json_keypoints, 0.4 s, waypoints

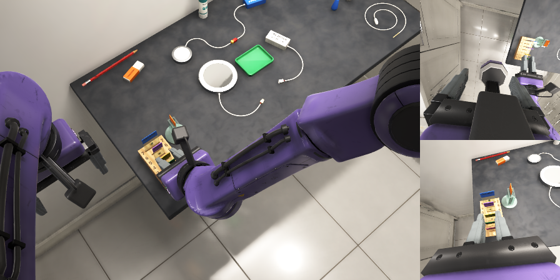R 582 -15 90, 72 0 -69, 0 -100 0, 24. L 566 157 281, 0 0 -100, 0 -100 0, 94. Camera 285 109 830, 34 -27 -90, -62 -79 0
{"right": {"points": [495.8, -14.5, 173.4, 582.3, 7.6, 90.3, 582.3, -36.7, 90.3]}, "left": {"points": [565.7, 157.5, 401.1, 565.7, 100.4, 281.1, 565.7, 214.4, 281.1]}}

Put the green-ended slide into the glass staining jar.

{"right": {"points": [495.8, -14.7, 187.4, 582.3, 5.4, 104.3, 582.3, -35.0, 104.3]}, "left": {"points": [565.5, 157.4, 401.2, 565.5, 100.3, 281.2, 565.5, 214.3, 281.2]}}
